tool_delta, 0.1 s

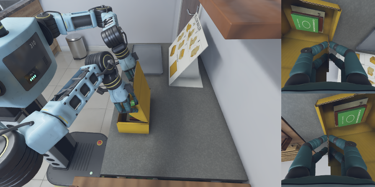R -51 476 377, 36 93 -5, 25 -4 97, 0, tips 19 -7 131, 19 7 131, -19 8 131, -19 -7 130. L -33 475 557, 37 93 -1, -9 4 100, 0, tips 18 8 131, 19 -6 131, -19 -6 131, -19 8 131. Base. Camera 1494, -3 72 69, 100 4 0

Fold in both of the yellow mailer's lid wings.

R517497507496479501501t500509496i500488494m500487494r500511495 L518503508504478499500t500490496i500512494m500514493r500489495 B500500500
